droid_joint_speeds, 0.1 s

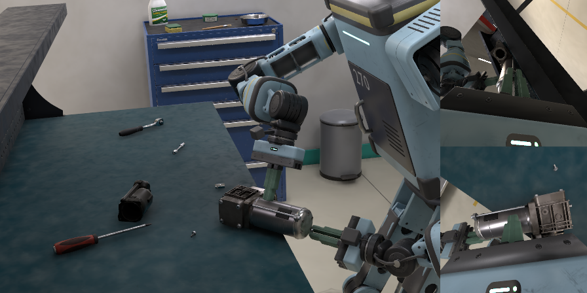R joints 81 11 -90 113 -138 81 55, 372 83 85, 31 31 -90, 72 -69 2, 0. L joints -12 38 -31 109 3 27 47, 274 130 0, 71 -71 1, 56 55 -62, 7. Torso joints 468. Base. Camera 655 1385 697, -13 -93 -34, -99 15 -5

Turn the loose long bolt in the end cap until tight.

[0.00, 0.00, 0.00, 0.00, 0.00, 0.00, 0.00, 1.00, 0.02, -0.01, 0.01, -0.07, -0.12, 0.10, -0.19, 1.00, 0.000, 0.000, 0.000, 0.00]
